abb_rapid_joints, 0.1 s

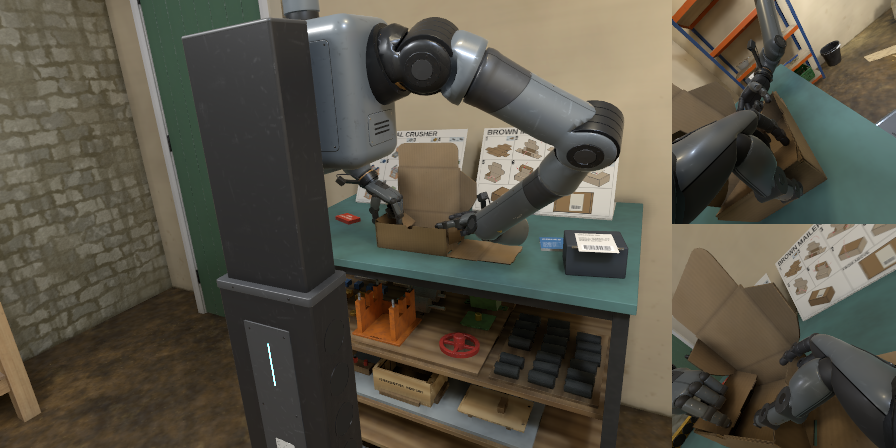R joints 23 60 -76 100 67 25 65, 485 -105 70, 6 96 -27, 100 -7 -6, 51, tips 27 0 125, 27 90 126, 6 43 75, -13 40 66. L joints 15 30 -33 104 66 -73 -54, 458 66 63, 0 -6 -100, 3 100 -6, 36, tips 17 -10 124, 27 -80 125, 6 -44 75, -13 -40 67. Torso joints 760. Base. Camera -665 -506 482, 79 53 -30, 53 -84 -10
T_ROB_R: MoveAbsJ [22.9,59.8,-75.8,100.0,67.0,24.5,65.2], vmax, fine, tool0;
T_ROB_R: g_MoveTo 50.7;
T_ROB_R: Set_thumb [26.6,-0.5,124.7];
T_ROB_R: Set_index [27.5,90.1,126.0];
T_ROB_R: Set_middle [5.6,43.5,74.7];
T_ROB_R: Set_ring [-13.1,40.0,66.2];
T_ROB_L: MoveAbsJ [14.6,30.4,-33.0,104.1,65.7,-73.0,-54.3], vmax, fine, tool0;
T_ROB_L: g_MoveTo 35.5;
T_ROB_L: Set_thumb [16.5,-10.0,124.0];
T_ROB_L: Set_index [26.6,-80.2,125.0];
T_ROB_L: Set_middle [5.6,-43.9,75.0];
T_ROB_L: Set_ring [-13.1,-39.8,66.7];
Set_torso [759.8];
Set_base [0.0,0.0,0.0];

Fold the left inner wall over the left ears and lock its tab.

T_ROB_R: MoveAbsJ [23.3,59.2,-76.8,99.0,67.0,23.7,66.7], vmax, fine, tool0;
T_ROB_R: g_MoveTo 48.8;
T_ROB_R: Set_thumb [25.0,0.3,124.8];
T_ROB_R: Set_index [27.5,87.3,125.9];
T_ROB_R: Set_middle [5.6,43.4,74.0];
T_ROB_R: Set_ring [-13.2,40.0,66.3];
T_ROB_L: MoveAbsJ [14.9,30.2,-33.1,103.6,65.8,-73.1,-54.3], vmax, fine, tool0;
T_ROB_L: g_MoveTo 33.5;
T_ROB_L: Set_thumb [16.6,-12.2,123.0];
T_ROB_L: Set_index [26.7,-80.0,124.5];
T_ROB_L: Set_middle [5.6,-43.9,74.2];
T_ROB_L: Set_ring [-13.2,-39.7,66.7];
